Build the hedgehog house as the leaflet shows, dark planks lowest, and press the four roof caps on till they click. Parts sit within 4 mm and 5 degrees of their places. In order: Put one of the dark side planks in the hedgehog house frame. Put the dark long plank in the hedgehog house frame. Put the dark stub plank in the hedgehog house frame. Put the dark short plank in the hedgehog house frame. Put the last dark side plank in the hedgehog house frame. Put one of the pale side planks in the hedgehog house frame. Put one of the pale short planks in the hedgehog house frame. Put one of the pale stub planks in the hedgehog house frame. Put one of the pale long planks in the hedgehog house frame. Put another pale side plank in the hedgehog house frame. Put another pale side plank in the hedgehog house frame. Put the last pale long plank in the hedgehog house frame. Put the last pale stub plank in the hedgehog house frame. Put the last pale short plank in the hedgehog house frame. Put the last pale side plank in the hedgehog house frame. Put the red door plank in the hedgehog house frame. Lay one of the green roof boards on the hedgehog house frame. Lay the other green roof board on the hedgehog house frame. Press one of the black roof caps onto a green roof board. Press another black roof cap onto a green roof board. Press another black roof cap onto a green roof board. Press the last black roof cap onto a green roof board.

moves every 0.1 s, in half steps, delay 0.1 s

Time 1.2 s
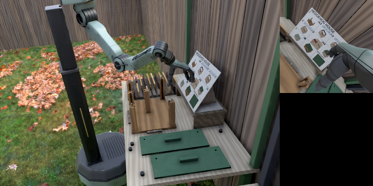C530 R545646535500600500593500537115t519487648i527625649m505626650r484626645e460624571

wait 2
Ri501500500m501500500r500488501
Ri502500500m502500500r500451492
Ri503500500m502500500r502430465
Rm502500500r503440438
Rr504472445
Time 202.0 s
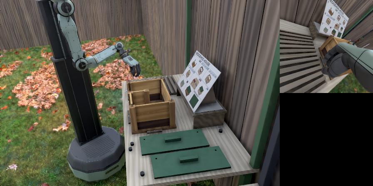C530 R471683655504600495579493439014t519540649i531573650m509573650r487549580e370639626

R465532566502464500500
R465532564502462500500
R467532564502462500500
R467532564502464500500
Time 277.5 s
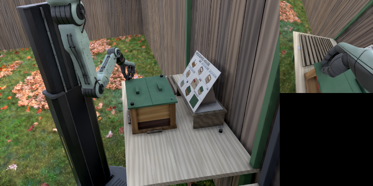C530 R461668610500600500563500578011t519540649i532569650m508572650r487552568e423631503

R500512500
R500512498
R500510498500500502500
hold
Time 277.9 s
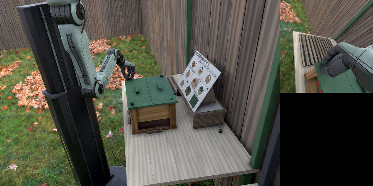C530 R461669610501600501563499578010t519541649i532569650m508572650r487552568e423631503

hold
hold
R502510498
R504510501
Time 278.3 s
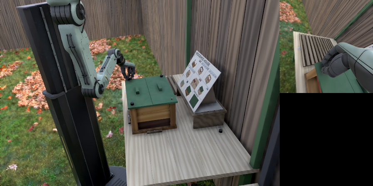C530 R461669610500600501563499578011t519541649i532569650m508572650r487552568e423631503

R502510502
R500510502
R496510499
R494510499
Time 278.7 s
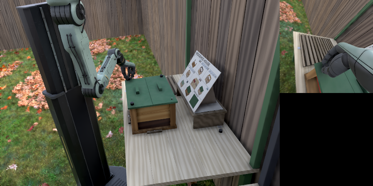C530 R461669610500600501563499578010t519541649i532569650m508572650r487552568e423631503

R495510495
R497510494
R499510492
R501510492
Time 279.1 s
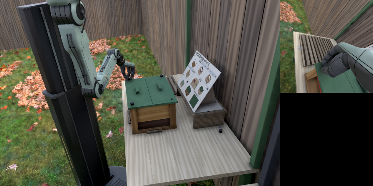C530 R461669610500600501563499578010t519541649i532569650m508572650r487552568e423631502

R505510495
R506510497
R504504503
R503500505
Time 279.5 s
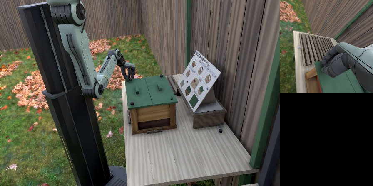C530 R461670609500600500562500578011t519540649i532569650m508572650r487552568e423631502

R503498505
hold
hold
R503500505t505533487i496485494m499484492
R502504502t506541482i495481492m499480490
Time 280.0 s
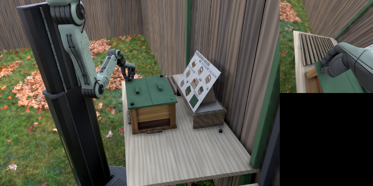C530 R461670610499600500563500578011t519540649i532568650m508571650r487552568e423631502

R502508500t507542480i495481491m499480489
R502510500t507542480i496480491
R502514500t507543480
R502518500
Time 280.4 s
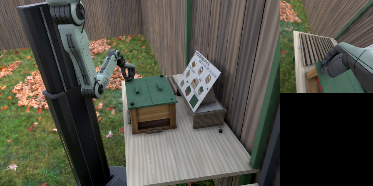C530 R461671610500600501563499578010t519540649i532567649m508571649r487552568e423631502

R502522500
R502528500t506543479i495482492m499481490
R502532500
R502536500
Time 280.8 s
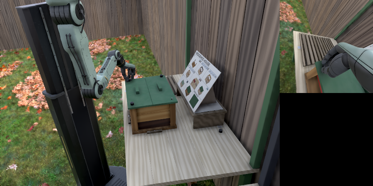C530 R461671609500600501563499578010t519540649i531567649m509571649r487552568e423631502

R502540500
R502544500
R503504506498500500500
R502504502
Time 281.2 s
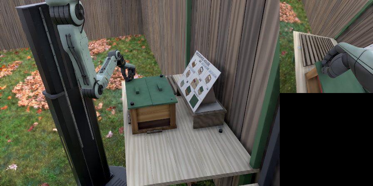C530 R461671609499600501563499578010t519540648i531568649m510571649r487552568e423631502

hold
hold
R502504502
hold
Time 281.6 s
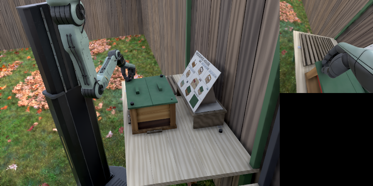C530 R461671610500600501563500578011t519540649i531568649m510571649r487552568e423631502

R502504502
R502502500
R502500500
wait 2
Rt503525491i498489496m498489495
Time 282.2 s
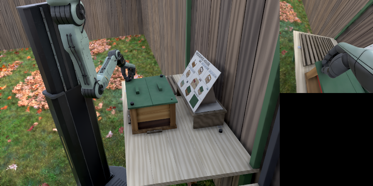C530 R461671610500600501563500578011t520539649i532568650m509571649r487552568e423631502

Rt500502500i500499500m500499500
Rt500499500i500501500m500501500
R500502500
Rt500500499i499501499m500501499
hold
Rt500497500i500504500m501504500
R500498500t500493500i500510500m500509500r500498505
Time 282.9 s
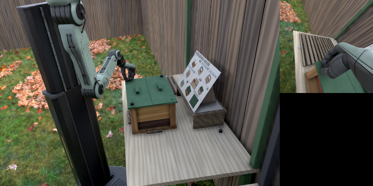C530 R461671610500600501563500578016t519537648i531570649m510574649r487552568e423631502

R502480498t500491500i500513500m499511500r500497508
R506460497t500495500i499508501m498505501r500497508
R525446483t500499500m499500501r500499506
R547444468498502500500t500502500i500499500r500499504
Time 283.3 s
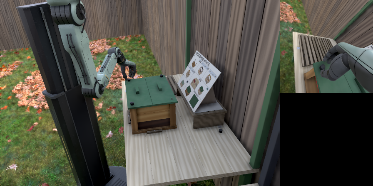C530 R464663608500600501563499578034t519529649i531582650m509583650r487549576e424631502

R565458454r500500503
R580472446500504500500
R585478441500506500500
R585480441
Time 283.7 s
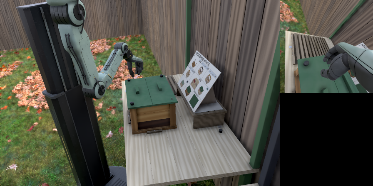C530 R481655596500600501565500576031t519531649i531581650m509582650r487549579e426631501

R585480443498504500500
R585480443498506498500
R585480443498506498500
R585480443
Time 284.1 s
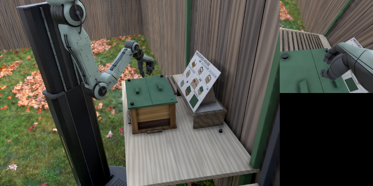C530 R497652585500600500567500574031t519531649i531581650m509582650r487549579e428631501

R585480441500504500500
R583482441500506500500
R585480443498506498500
R585480443
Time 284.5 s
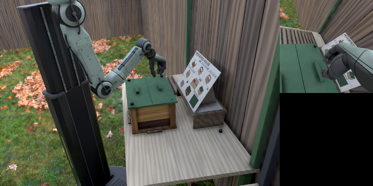C530 R519647570500600501570500571031t519531649i531581650m509582650r487549579e438629502

R583478443498504500500
R585480441500506500500
R585480441
R585480443498504498500
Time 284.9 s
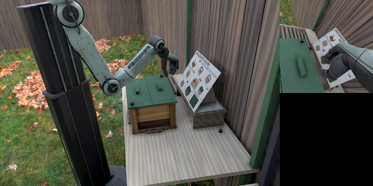C530 R538642557499600501572500570031t519531649i531581650m509582650r487549579e450626503

R585478443498506498500
R583478441498506500500
R583480443500504500500
R585480443500504498500
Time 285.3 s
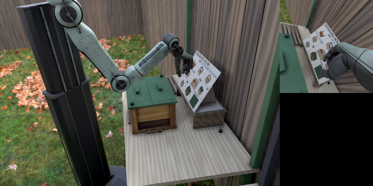C530 R554638545499600500574501567031t519531649i531581650m509582650r487549579e461622502

R585480441500506498500
R583478441
R583478443498504498500
R585480443498506498500
